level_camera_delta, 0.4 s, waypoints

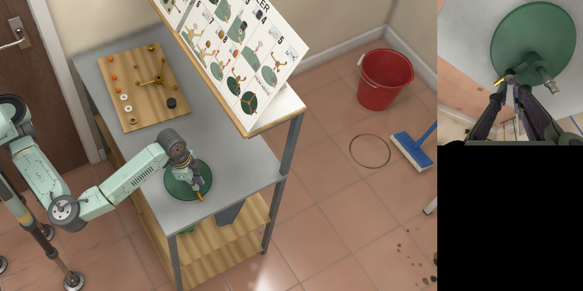R -49 1539 802, 28 96 -5, 20 0 98, 11. Base. Camera 1601, 1 85 53, 100 -2 0

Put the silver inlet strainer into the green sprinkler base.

R500501500500500501512 B500500500
